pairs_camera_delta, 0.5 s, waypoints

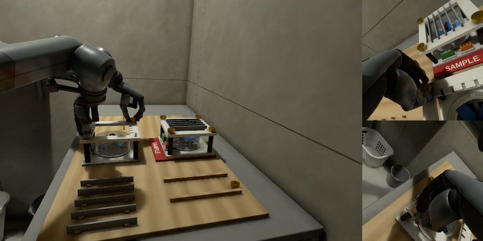R -274 35 600, -6 95 30, -54 -28 79, 16, tips 17 32 123, 25 66 124, 6 63 124, -13 40 61. L -179 -12 770, -8 94 32, -83 11 -55, 15, tips 17 -32 123, 25 -65 124, 6 -63 124, -13 -40 61. Base. Camera 1171, 7 -95 -31

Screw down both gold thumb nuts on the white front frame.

R: position x=-2 y=-1 z=+2 rotation rx=-3.3 ry=+55.2 rz=+17.2 grip=-15 thumb thumb_x=+2 thumb_y=+13 thumb_z=-3 index index_x=-1 index_y=-7 index_z=-1 middle middle_x=+0 middle_y=-7 middle_z=-2 ring ring_x=+0 ring_y=+1 ring_z=-4 | L: position x=-1 y=+0 z=+0 rotation rx=-4.3 ry=+55.0 rz=+18.6 grip=-15 thumb thumb_x=+1 thumb_y=-14 thumb_z=-4 index index_x=-1 index_y=+8 index_z=-2 middle middle_x=+0 middle_y=+7 middle_z=-2 ring ring_x=+0 ring_y=-1 ring_z=-4 | base forward=+0 left=+0 turn_left=+0.0
